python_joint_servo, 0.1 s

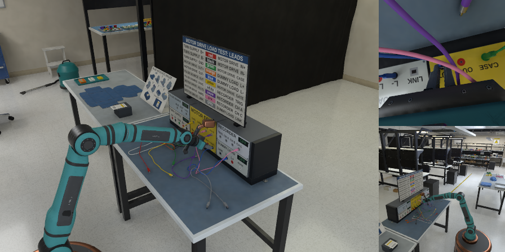R joints 5 19 92 -8 15 9, 1002 -95 81, 81 -11 -58, 13 99 0, 11. Camera -125 -1305 1070, 56 69 -46, 77 -64 -2
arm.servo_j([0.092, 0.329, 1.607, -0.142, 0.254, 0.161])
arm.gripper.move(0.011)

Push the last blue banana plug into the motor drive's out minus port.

arm.servo_j([0.092, 0.333, 1.609, -0.155, 0.233, 0.174])
arm.gripper.move(0.000)
